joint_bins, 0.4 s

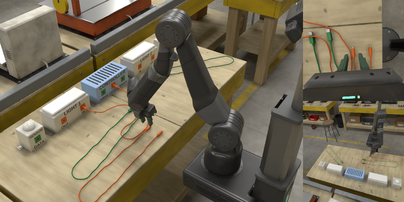R joints -17 35 113 -24 39 125, 442 -3 914, 0 -26 -96, -100 -2 0, 30. Torso joints 488. Base. Camera -352 974 1987, 49 -63 -61, -80 -60 -2

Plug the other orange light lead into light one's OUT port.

130 133 130 124 121 130 47 128 128 128 128
